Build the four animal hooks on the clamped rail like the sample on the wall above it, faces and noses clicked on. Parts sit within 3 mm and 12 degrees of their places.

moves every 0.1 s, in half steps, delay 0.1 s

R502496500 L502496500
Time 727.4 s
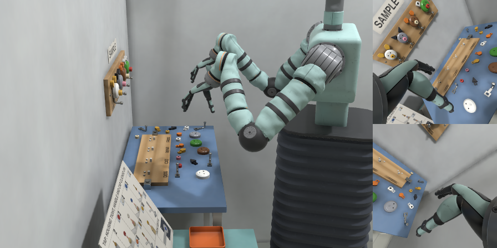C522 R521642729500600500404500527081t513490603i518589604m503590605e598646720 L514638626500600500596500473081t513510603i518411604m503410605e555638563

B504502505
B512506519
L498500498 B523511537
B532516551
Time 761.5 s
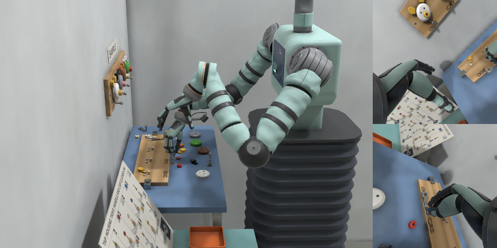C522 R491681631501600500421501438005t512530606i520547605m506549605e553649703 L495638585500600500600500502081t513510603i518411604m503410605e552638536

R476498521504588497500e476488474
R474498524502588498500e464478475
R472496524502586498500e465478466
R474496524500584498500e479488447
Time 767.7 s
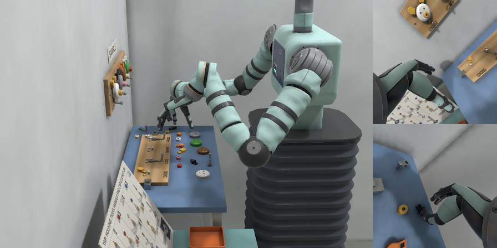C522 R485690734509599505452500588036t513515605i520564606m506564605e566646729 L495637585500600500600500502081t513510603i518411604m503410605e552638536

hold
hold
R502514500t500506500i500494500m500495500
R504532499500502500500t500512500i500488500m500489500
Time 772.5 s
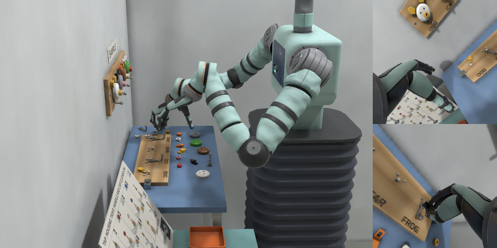C522 R472681686498599512400499490014t513524604i520550605m505550603e553636730 L495637585500600500600500502081t513510603i518411604m503410605e552638536

R472496391496422503500
R472496393498422500500
R473498395498424500500
R473508397496426501500
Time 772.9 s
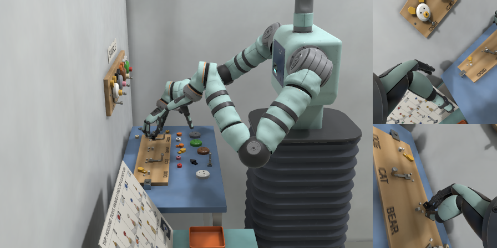C522 R467681666492599509418499443013t513524604i520550605m505550603e543632724 L495638585500600500600500502081t513510603i518411604m503410605e552638536

R475520407496432501500
R483528438498454502500
R494530469498476502500
R500518490
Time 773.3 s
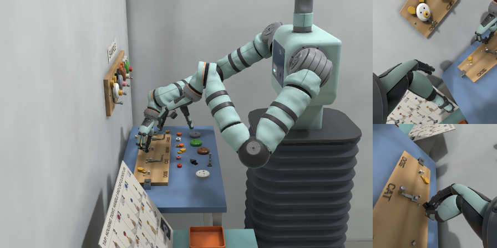C522 R461686647489599503453498412012t513525604i520549605m505550603e533628709 L495638584500600500600500502081t513510603i518411604m503410605e552638536

R502504500
hold
hold
hold
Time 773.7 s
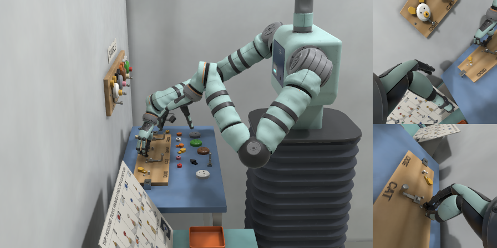C522 R461688645489599502457497410012t513525604i520549605m505550603e533629706 L495637585500600500600500502081t513510603i518411604m503410605e552638536

hold
R502500500498494498500
R502500502497488495500
R503500504496488493500
R502502502497488495500
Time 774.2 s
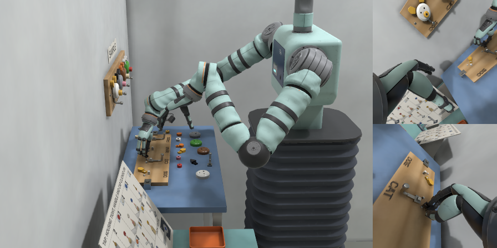C522 R461689645491600500461497408012t513525604i520549605m505550603e532629705 L495638584500600501600500502081t513510603i518411604m503410605e552638536

R502502500497492496500
R502504500
R504508499
R504508501
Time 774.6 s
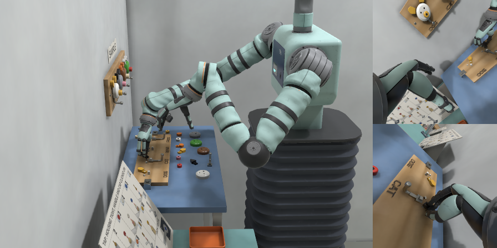C522 R461691645494600498466496406012t513525604i520549605m505550603e531629701 L495638584500600500600500502081t513510603i518411604m503410605e552638536

R502506502
R502504502
hold
hold
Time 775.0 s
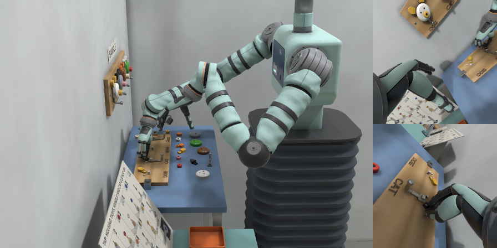C522 R461693645494600498466496406012t513525604i520549605m505550603e532629700 L495638584500600500600500502081t513510603i518411604m503410605e552638536

R502484500
R502472500
R502476502
hold
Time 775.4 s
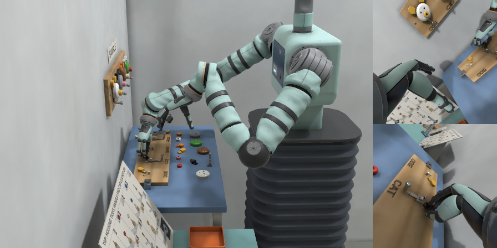C522 R461690645494600498466496406012t513525604i520549605m505550603e531629702 L495638584500600501600500502081t513510603i518411604m503410605e552638536

hold
hold
R503498504491500498500
R503500505483502495500
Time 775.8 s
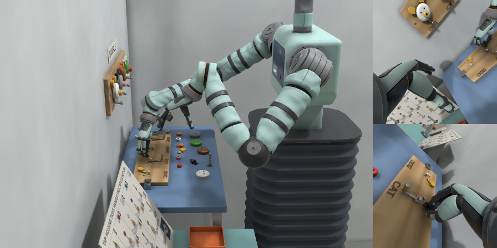C522 R461689645494600497466495406012t513525604i520549605m505550603e531628703 L495638584500600501600500502081t513510603i518411604m503410605e552638536

R504500507481502496500
R504502507481502496500
R503504505
R502504502496500499500
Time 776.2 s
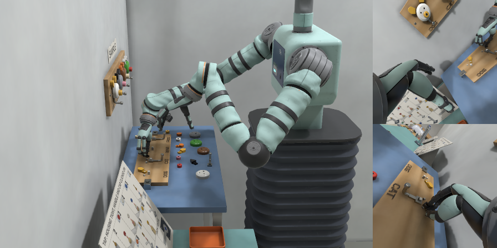C522 R461690646498599483464484408012t513525604i520549605m505550603e533631702 L495638585500600500600500502081t513510603i518411604m503410605e552638536

R502506502
R504508499
R504506499
R502504502
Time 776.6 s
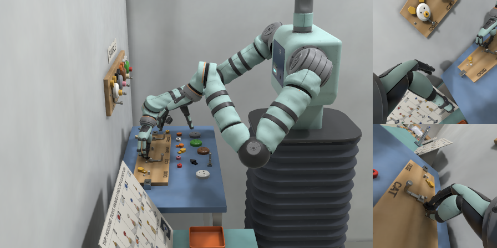C522 R461692646498598482464483408012t513525604i520549605m505550604e533631700 L495638584500600500600500502081t513510603i518411604m503410605e552638536

hold
hold
hold
R502488502
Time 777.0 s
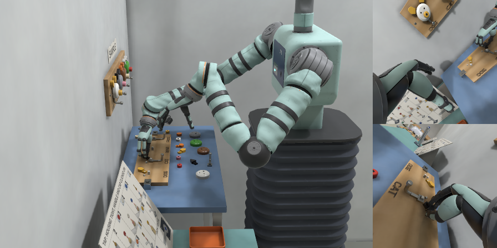C522 R461692646498598482464483408012t513525604i520549605m505550604e533631700 L495637584500600500600500502081t513510603i518411604m503410605e552638536

R502476502
R502478500
hold
R504496501
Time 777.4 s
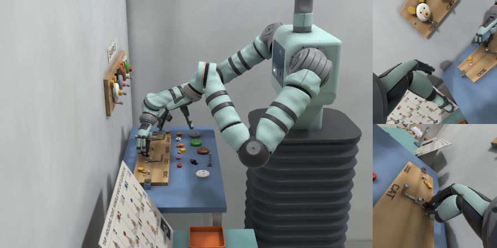C522 R461689646498598483464483408012t513525604i520549605m505550604e533631702 L495638585500600500600500502081t513510603i518411604m503410605e552638536

hold
hold
hold
R502496502
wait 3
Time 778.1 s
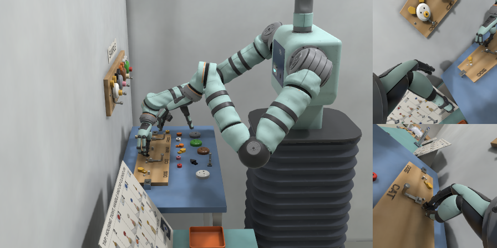C522 R461689646498598483464483408012t513525604i520549605m505550604e533631702 L495638585500600500600500502081t513510603i518411604m503410605e552638536

R500500498503500495500
R497504496504498491500
R497504496
R502506498
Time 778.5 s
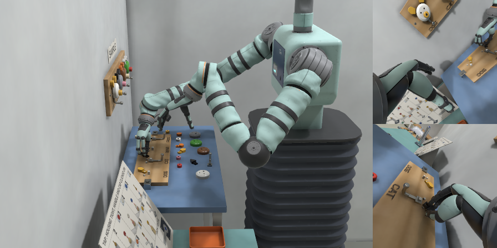C522 R461690646502599484465486407012t513525604i520549605m505550604e531629699 L495638585500600500600500502081t513510603i518411604m503410605e552638536

R504508499
R504508501
R502504502
R502502502
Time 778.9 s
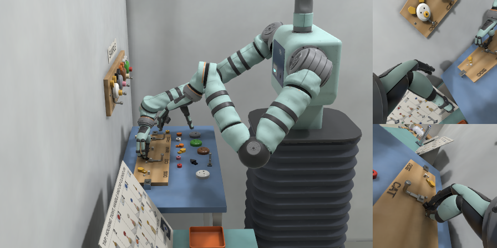C522 R461693646502599484465486407012t513525604i520549605m505550604e531629697 L495638585500600500600500502081t513510603i518411604m503410605e552638536

R502500502
hold
hold
R504482501
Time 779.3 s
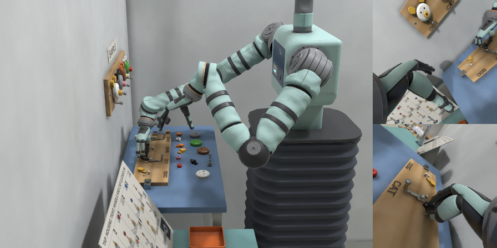C522 R461693646502599484465486407012t513525604i520549605m505550604e531629696 L495638584500600501600500502081t513510603i518411604m503410605e552638536

R504470501
R502478502
hold
hold
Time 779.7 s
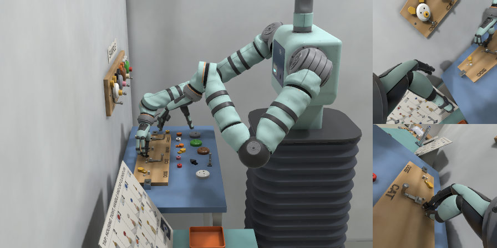C522 R461690646502599485465486407012t513525604i520549605m505550604e531629699 L495638585500600500600500502081t513510603i518411604m503410605e552638536

hold
R507498503499500504500
R509500506497500507500
R507500507
R505502503
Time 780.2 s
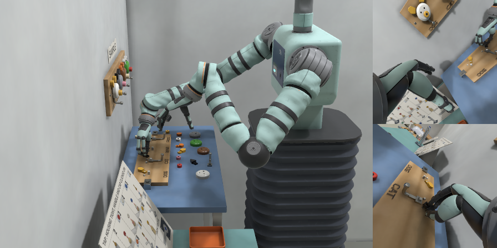C522 R461690646500599484465485408012t513525604i520549605m505550604e532630701 L495638584500600501600500502081t513510603i518411604m503410605e552638536

R502504500
R502508498
R502506500
R502504502
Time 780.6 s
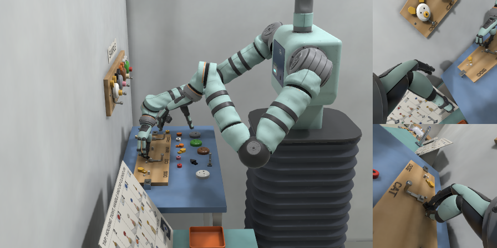C522 R461692646500599483465484408012t513525604i520549605m505550604e532631700 L495638585500600500600500502081t513510603i518411604m503410605e552638536

hold
hold
hold
R504488501
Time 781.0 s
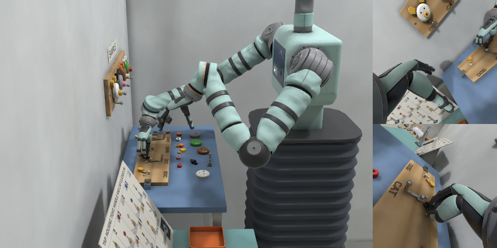C522 R461692646500599483465484408012t513525604i520549605m505550604e532630699 L495637584500600500600500502081t513510603i518411604m503410605e552638536

R504476501
R502478502
hold
hold
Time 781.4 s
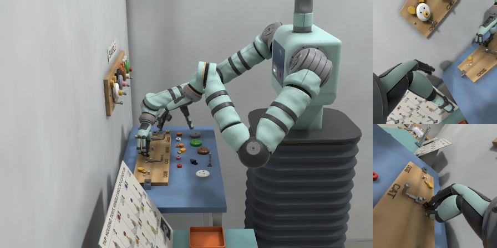C522 R461689647500599483465484408012t513525604i520549605m505550604e533630702 L495638585500600501600500502081t513510603i518411604m503410605e552638536

hold
R509478494
R519460482502500502500
R548458454e508498537
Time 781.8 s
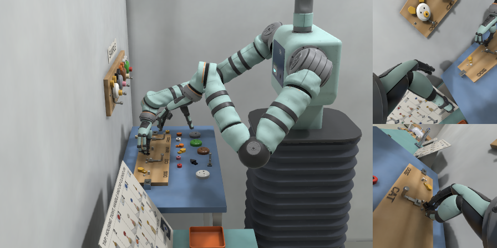C522 R463685645499599484465485408012t513525604i520549605m505550604e533630705 L495638584500600501600500502081t513510603i518411604m503410605e552638536

R577466425502500502500e513504532
R594480408504500499500
R598490401504500499500
R600498398
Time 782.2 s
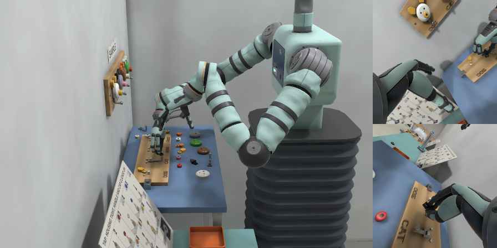C522 R479681629498599487465487407012t513525604i520549605m505550604e535631709 L495637585500600500600500502081t513510603i518411604m503410605e552638536

R598504401502500502500
R590522410
R576542423502498500500
R546550456
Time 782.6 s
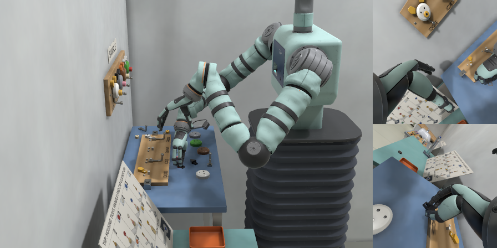C522 R499685608497599489465489407012t513525604i520549605m505550604e539637702 L495638584500600501600500502081t513510603i518411604m503410605e552638536

R518544486
R504526499
hold
hold
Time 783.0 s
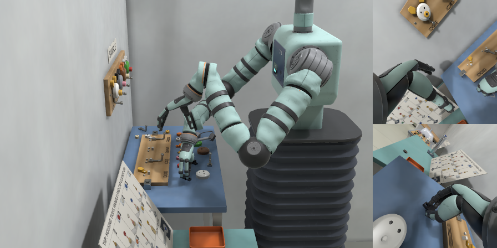C522 R503693604498599490466490407012t513525604i520549605m505550604e542642696 L495638584500600501600500502081t513510603i518411604m503410605e552638536

hold
R500508502502502500500
R500518500502504498500
R500516500
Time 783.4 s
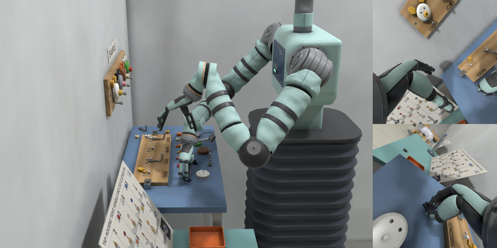C522 R502695604498600490465490407012t513525604i520549605m505550604e542642695 L495638584500600501600500502081t513510603i518411604m503410605e552638536

R500510502
hold
R502500502
hold
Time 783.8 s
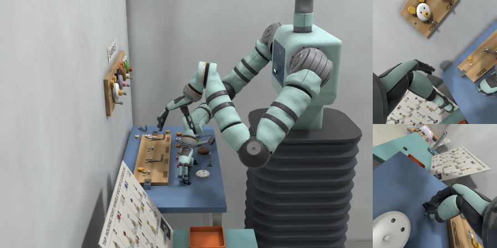C522 R502697604499600490464491407012t513525604i520549605m505550604e543643694 L495638584500600501600500502081t513510603i518411604m503410605e552638536

hold
Rt500503499i500498499
Rt500501500i500499500m500499500
R502496502t500499500i500501500m500501500
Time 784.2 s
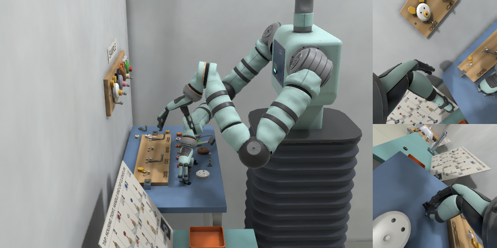C522 R502697604499600490464491407013t513525604i520549605m505550604e543643694 L495638584500600501600500502081t513510603i518411604m503410605e552638536

Rt500499500i500502500m500502500
Rt500498500i500503500m500502500
Rt500497500i500503500m500503500
Rt500494500i500507500m500506500
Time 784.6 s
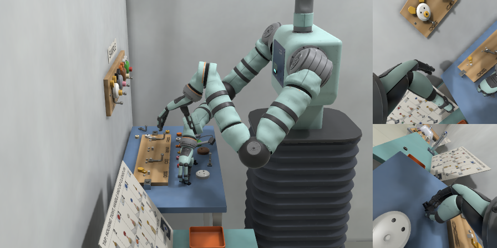C522 R502697604499600490464491407017t513523604i520551605m505552604e543643694 L495638584500600501600500502081t513510603i518411604m503410605e552638536

Ri500509500m500507501
Rt500497500
Rm500503501
Ri500502500
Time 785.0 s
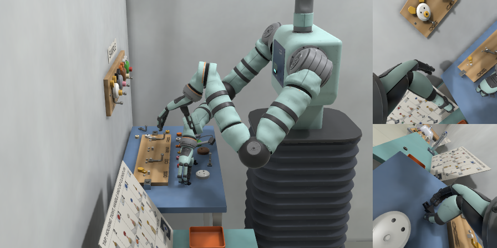C522 R502697604499600490464491407029t513518604i520560605m505559605e543643694 L495638584500600501600500502081t513510603i518411604m503410605e552638536

Rm501501500
hold
Rm500501500
hold
hold
hold
Li501500500
Lm501500500
Li502500500m502500500
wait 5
R503480504500502502500 L503506505500514500500t500495501i500508501m500506500
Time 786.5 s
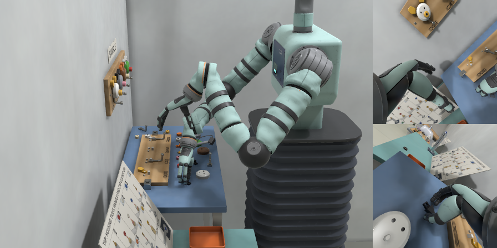C522 R502697604499600490464491407031t513518604i520561605m505561605e543643694 L495638584500600501600500502081t513510603i520411604m505411605e552638536

R503464514500504502500 L506516511498530500500t500489501i500514501m500511500
R503450544504512499500 L509532516498552500500t500488501i500513500m500512500
R505440575505522497500 L511546522496572501500t500488500i500511500m500512500e539526492
R505446597505528497500 L511552524496584503500t500489500i500512500m500512500e538524496
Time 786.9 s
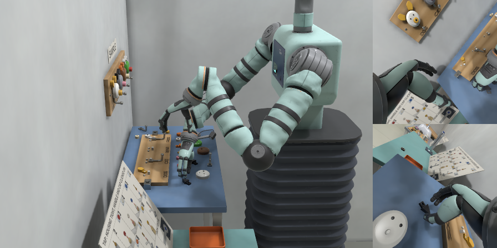C522 R502690609498600492460492409031t513518604i520561605m505561605e543642700 L496642586501600499598499479066t513501605i520424605m505420605e556640535

R506458609507530496500 L511554526498588502500t500488500i500505500m500512500e530518498
R506464611507532496500e536496578 L511556526498590502500t500495500i500505500m500505500e517512503
R505470603507530496500 L511556526498590502500t500496500i500503500m500505500e504508507
R504478579507522496500 L513556524498590502500t500497500e493504514
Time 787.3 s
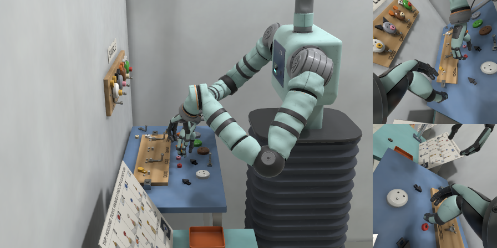C522 R503680631499600496440496420031t513518604i520561605m505561605e549642718 L498654592498600497565499424042t513488605i520433605m505434605e563644535

R504486548505514497500 L513556522499590504500t500496500e483500518
R502492522502508500500 L511554522501588504500t501486498i500507499m500507498e474496524
L511554522501588504500t500498500i500502500m500501500e466494531
L511554522501588504500t500502500i500499500m500498500e460492537
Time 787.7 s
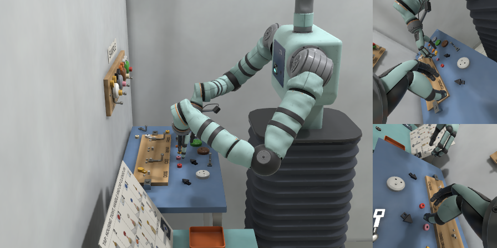C522 R503677643500600500431500428031t513518604i520561605m505561605e553640726 L500668597494600500502500400032t513483604i520438605m505438605e559645538

L511556524501588504500e458490543
L511558522501586504500e457490550
R502496502 L510558520501578504500e462490553
L507550515500556502500e475496546
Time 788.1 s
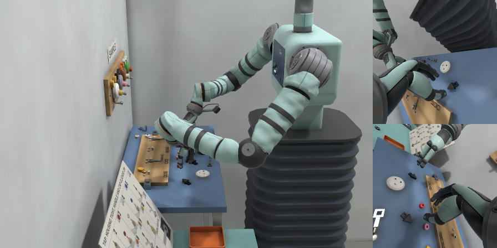C522 R503677643500600500431500428031t513518604i520561605m505561605e553640726 L502681602493600506440500420035t513484604i520437605m505436605e551643548

L506538507500532502500
L505520503500514502500
hold
hold
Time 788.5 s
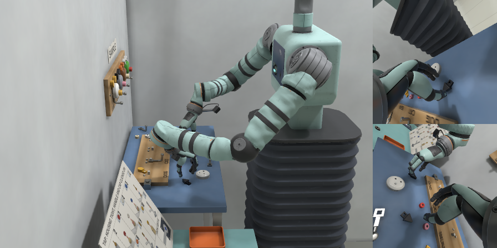C522 R503677643500600500431500428031t513518604i520561605m505561605e553640726 L502690605494599509419500441036t513484604i520437605m505436605e548643555

hold
hold
L502496498
hold
hold
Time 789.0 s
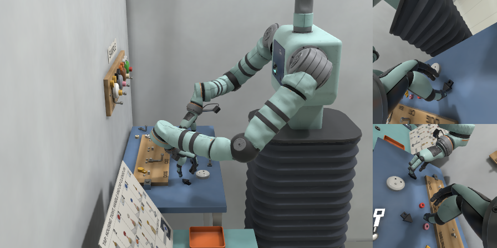C522 R503677643500600500431500428031t513518604i520561605m505561605e553640726 L502690604493599509419500441036t513484604i520437605m505436605e548643555

L502496500
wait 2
L502516502t500494500i500505500m500505500
L501534506t500489500i500511500m500511500
R502498500 L501532504498498500500t500489500i500511500m500511500
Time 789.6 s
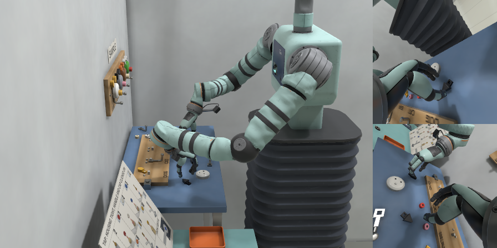C522 R503677643500600500431500428031t513518604i520561605m505561605e553640726 L502693605494599509419500441030t513482604i520439605m505439605e548644557

L502522502t500497500i500501500m500501500
L502512500500500500500t500493498i500503499m500502499
L502504500t500493498i500503499m500503499
Lt500493498i499505499
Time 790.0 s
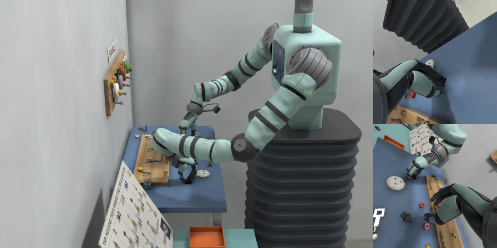C522 R503677643500600500431500428031t513518604i520561605m505561605e553640726 L502697605494599508420500441017t513474604i520445605m505445605e548644558

Lt501494498i499505499m500503499
Lt501492498i499505499
Lt501491498i499506499m500503499
Lt500500501
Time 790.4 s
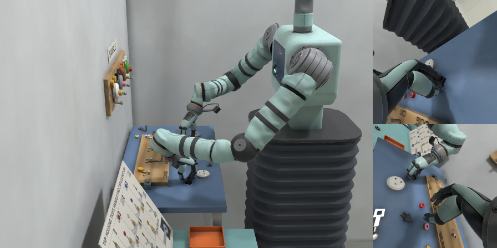C522 R503677643500600500431500428031t513518604i520561605m505561605e553640726 L502697605494599508420500441013t512472604i520446605m505447604e548644558

Li499506498
Lt500499501
Li500504499
Lt501494500
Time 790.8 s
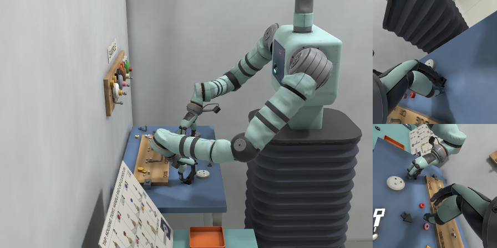C522 R503677643500600500431500428031t513518604i520561605m505561605e553640726 L502697605494599508420500441014t512476605i519449604m505449604e548644558

Lt502491498i500502499
hold
hold
hold
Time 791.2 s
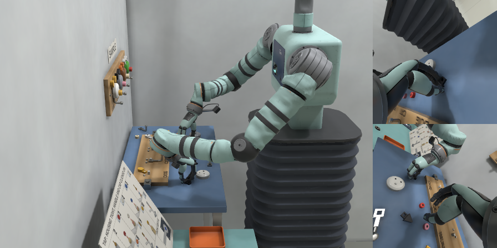C522 R503677643500600500431500428031t513518604i520561605m505561605e553640726 L502697605494599508420500441013t512474605i520448605m505449604e548644558

Lt501499499
Lt500500499
Lt500501499
Lt501498498
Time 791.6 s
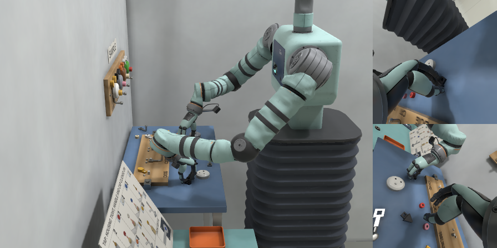C522 R503677643500600500431500428031t513518604i520561605m505561605e553640726 L502697605494599508420500441014t512476605i520449604m505449604e548644558

Lt502491498
Lt501493499
hold
Li499503499
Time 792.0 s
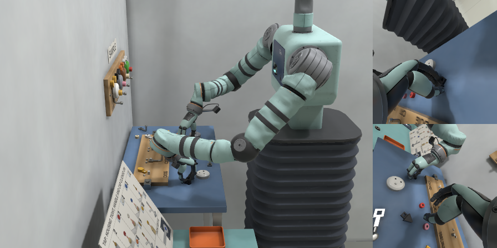C522 R503677643500600500431500428031t513518604i520561605m505561605e553640726 L502697605494599508420500441013t512475604i520448604m505449604e548644558

hold
hold
hold
hold
